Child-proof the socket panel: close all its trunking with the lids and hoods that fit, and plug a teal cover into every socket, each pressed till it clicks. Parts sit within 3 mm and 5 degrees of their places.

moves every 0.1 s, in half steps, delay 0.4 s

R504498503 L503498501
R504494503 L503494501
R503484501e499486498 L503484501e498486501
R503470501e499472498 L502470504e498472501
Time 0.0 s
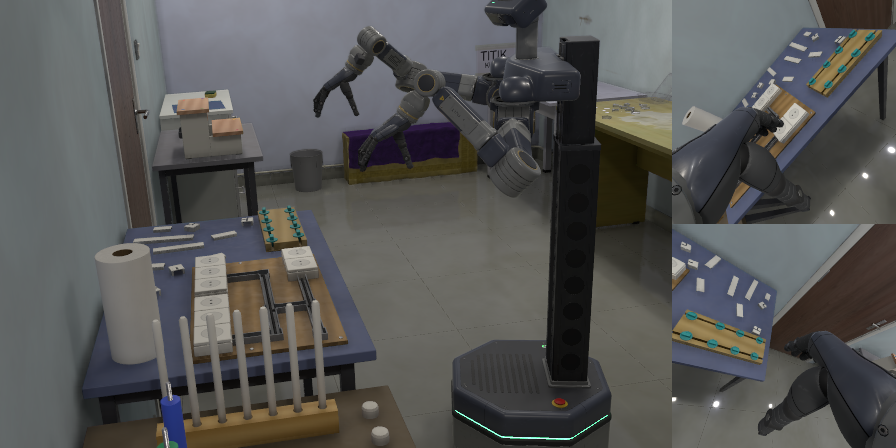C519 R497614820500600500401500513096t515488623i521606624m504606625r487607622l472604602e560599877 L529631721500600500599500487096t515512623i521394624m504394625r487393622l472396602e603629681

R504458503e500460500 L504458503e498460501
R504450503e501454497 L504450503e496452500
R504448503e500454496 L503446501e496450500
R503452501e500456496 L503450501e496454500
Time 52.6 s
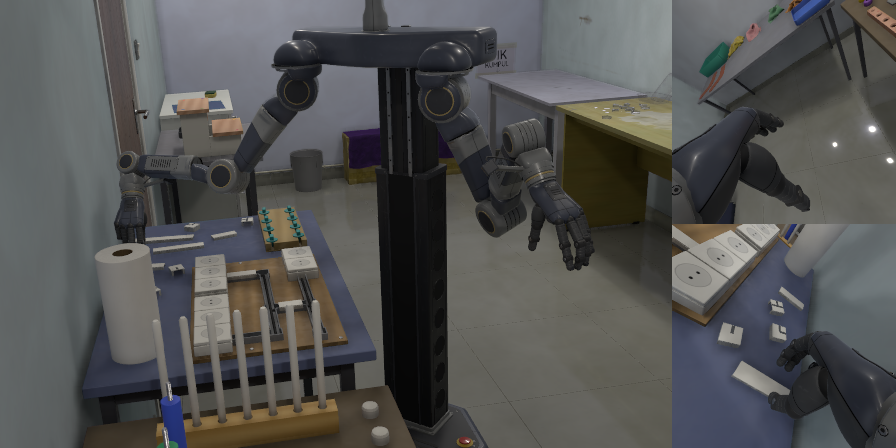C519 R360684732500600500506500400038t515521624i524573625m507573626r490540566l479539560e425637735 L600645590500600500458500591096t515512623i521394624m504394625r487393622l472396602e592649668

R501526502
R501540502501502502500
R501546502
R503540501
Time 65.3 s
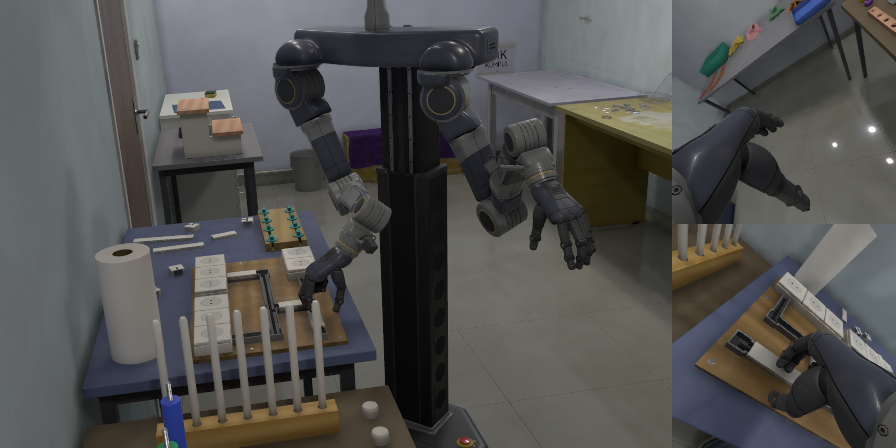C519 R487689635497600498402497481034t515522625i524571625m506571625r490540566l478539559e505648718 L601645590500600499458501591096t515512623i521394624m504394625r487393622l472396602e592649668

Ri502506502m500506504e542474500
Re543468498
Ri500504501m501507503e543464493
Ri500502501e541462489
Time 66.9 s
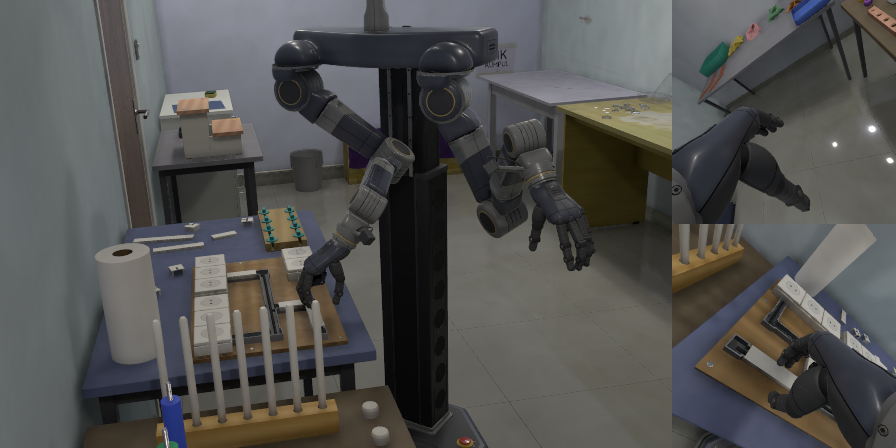C519 R486682636500600500402500481040t515521625i523573626m507579628r490540566l478539559e532627718 L601645590500600500458500591096t515512623i521394624m504394625r487393622l472396602e592649668

R424500579500526500500e522466494
R424500579501526502500i500499500e506486495
R424500578501528502500e498498492
R422500578500528500500e504480471
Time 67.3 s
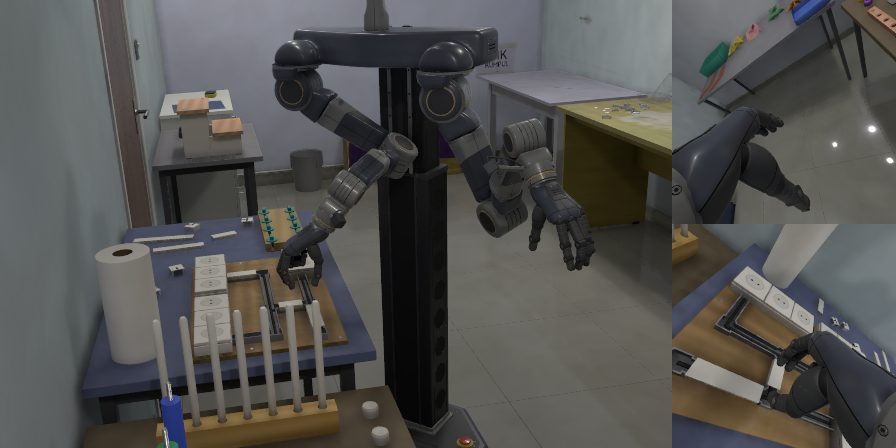C519 R473677649501600500400501496037t515521625i524573625m507573625r490540566l478539559e534625721 L601645590500600500458500591096t515512623i521394624m504394625r487393622l472396602e592649668

R422500578500526500500e509460449
R424502579503526501500e498474448
R427500580503526501500e482500457
R425500581500526500500e472516460
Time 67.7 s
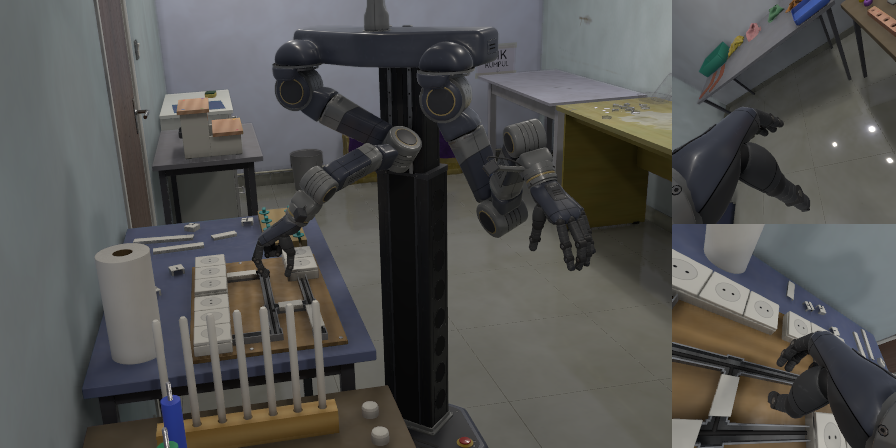C519 R456677666500600500401500517037t515521625i524572625m507573625r490540566l478539559e537621720 L601645590500600500458500591096t515512623i521394624m504394625r487393622l472396602e592649668

R425500581498526501500e466522456
R428500582501526502500
R429500584501528502500
R429500584500528500500e437546465
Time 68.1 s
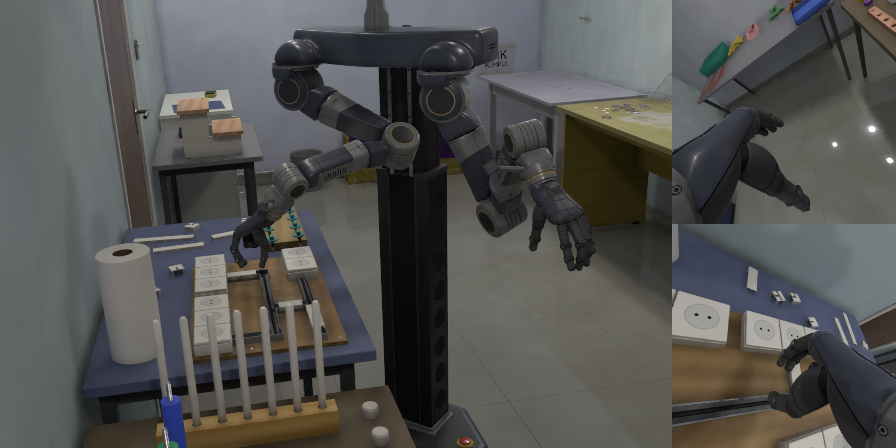C519 R438678685501600500408501538037t515521625i523572625m507573625r490540566l478539559e534617707 L601646590500600500458500591096t515512623i521394624m504394625r487393622l472396602e592649668

R429500584500526500500e428552469
R429500584500526500500e420546467
R431500585500526500500
R434500586500526500500
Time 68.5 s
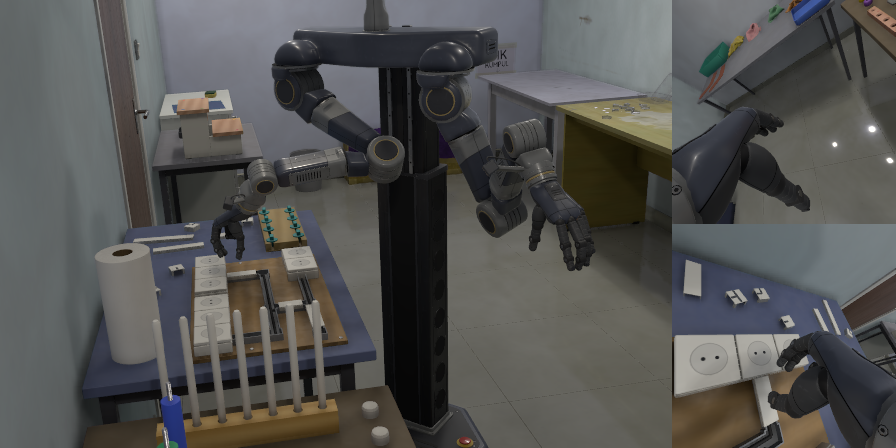C519 R423678703500600500417500556037t515521625i523572625m507573625r490540566l478539559e523625698 L601646590500600500458500591096t515512623i521394624m504394625r487393622l472396602e592649668

R434500586500526500500
R433500589499526503500
R434500590499526503500
R436500590500528500500
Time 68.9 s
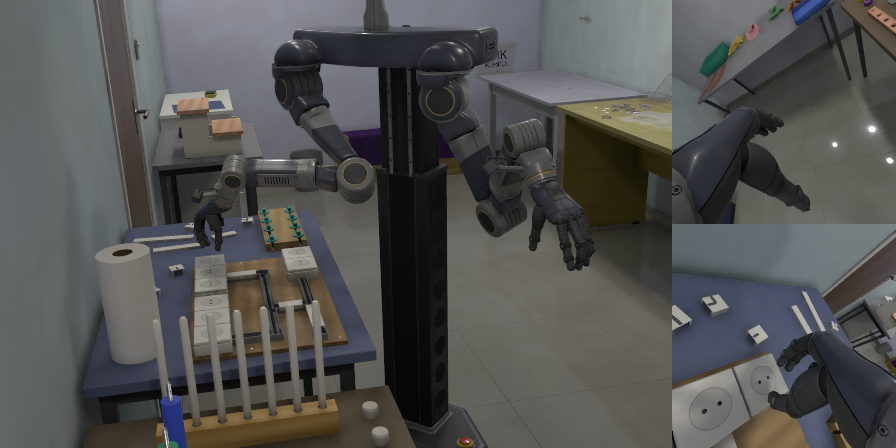C519 R408678722501600500430501572037t515521625i524572625m507573625r490540566l478539559e503634691 L601646590500600500458500591096t515512623i521394624m504394625r487393622l472396602e592649668

R438500590500528500500
R439500592501526502500
R438500593501526502500
R437500591501528502500e383480510
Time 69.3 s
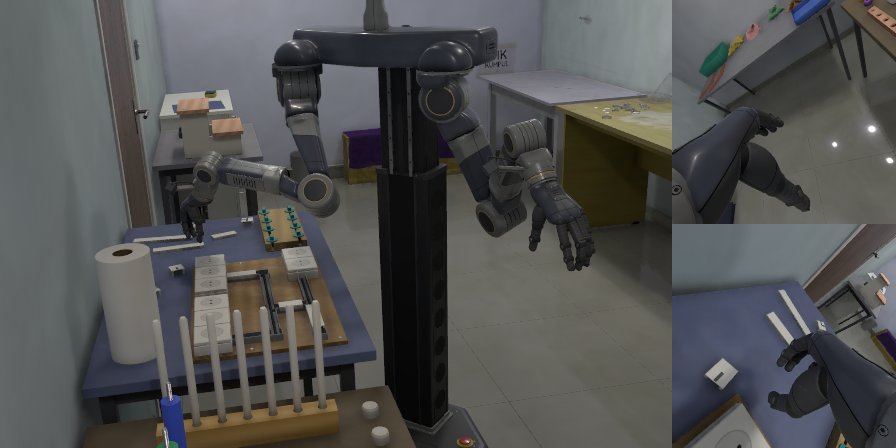C519 R395678738501600500444501583037t515521625i524572625m507573625r490540566l478539559e486640691 L601646590500600500458500591096t515512623i521394624m504394625r487393622l472396602e592649668

R438500590501528502500e386470516
R438498590501526502500e390468529
R437498591502526504500e396466542
R439504588502526504500
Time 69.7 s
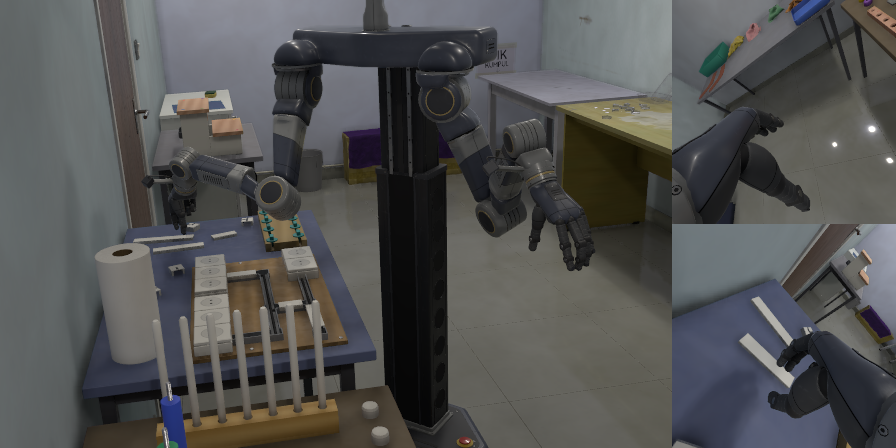C519 R382678758502600499462501592037t515521625i524572625m507573625r490540566l478539559e460641693 L601646590500600500458500591096t515512623i521394624m504394625r487393622l472396602e592649668

R443510582501524502500
R456520562501518502500
R476528533502510504500
R491526509
